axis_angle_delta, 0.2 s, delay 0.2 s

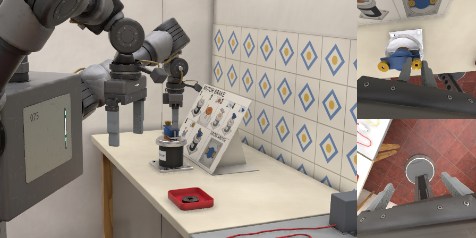R 342 -43 336, 0 0 -100, -6 -100 0, 110. L 195 798 170, 0 0 -100, 33 -95 0, 22. Camera 785 -1153 621, -28 94 -21, 96 29 1

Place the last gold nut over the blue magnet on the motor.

right position: 0.0 0.0 0.0
left position: -0.1 0.0 -0.1; rotation: 0.00 0.00 -1.00 52.6; gripper: 1.1
